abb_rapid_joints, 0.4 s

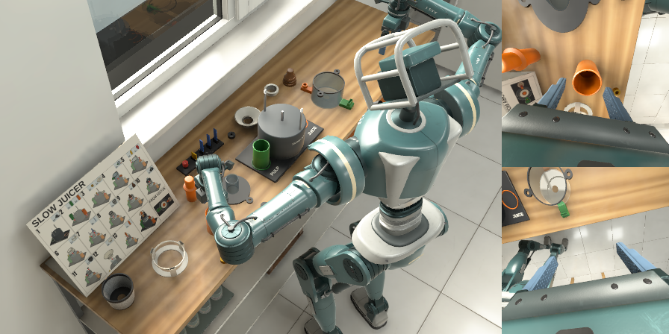R joints 104 66 -88 95 -83 104 9, 450 -379 1081, 0 0 -100, 35 -93 0, 110. L joints 93 101 -106 121 -98 79 -64, 294 449 899, 1 0 -100, -100 -9 -1, 70. Torso joints 400. Base. Camera -565 865 2271, 53 -34 -78, -55 -84 0
T_ROB_R: MoveAbsJ [104.5,66.3,-88.1,95.0,-83.0,104.5,8.9], vmax, fine, tool0;
T_ROB_R: g_MoveTo 110.0;
T_ROB_L: MoveAbsJ [93.0,100.7,-106.3,121.2,-97.7,78.6,-63.7], vmax, fine, tool0;
T_ROB_L: g_MoveTo 70.4;
Set_torso [400.3];
Set_base [0.0,0.0,0.0];

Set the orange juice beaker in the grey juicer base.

T_ROB_L: MoveAbsJ [91.4,100.4,-107.9,120.8,-98.6,75.7,-63.6], vmax, fine, tool0;
